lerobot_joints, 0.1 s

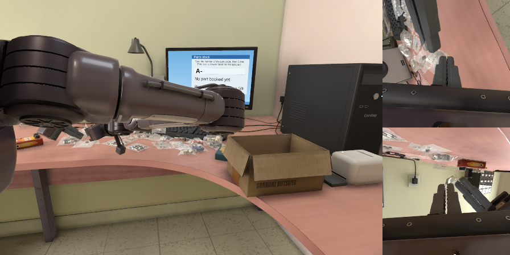R joints 62 67 -82 115 -7 -2 62, 565 -88 89, 61 73 -31, -79 59 -17, 3. L joints 97 32 -103 109 -38 -25 -149, 559 -46 79, 58 -47 -67, -54 40 -75, 0. Torso joints 540. Camera -236 -384 321, 96 -10 -26, -10 -99 1
{"right_j1.pos": 62.5, "right_j2.pos": 66.7, "right_j3.pos": -82.0, "right_j4.pos": 115.1, "right_j5.pos": -6.8, "right_j6.pos": -1.7, "right_j7.pos": 62.3, "right_grip.pos": 3, "left_j1.pos": 97.4, "left_j2.pos": 31.7, "left_j3.pos": -103.4, "left_j4.pos": 108.8, "left_j5.pos": -38.3, "left_j6.pos": -25.1, "left_j7.pos": -149.1, "left_grip.pos": 0, "t1.pos": 539.8}

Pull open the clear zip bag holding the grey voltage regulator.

{"right_j1.pos": 62.5, "right_j2.pos": 66.7, "right_j3.pos": -82.0, "right_j4.pos": 115.0, "right_j5.pos": -6.8, "right_j6.pos": -1.7, "right_j7.pos": 62.3, "right_grip.pos": 5, "left_j1.pos": 97.4, "left_j2.pos": 31.7, "left_j3.pos": -103.4, "left_j4.pos": 108.8, "left_j5.pos": -38.3, "left_j6.pos": -25.1, "left_j7.pos": -149.1, "left_grip.pos": 0, "t1.pos": 539.8}
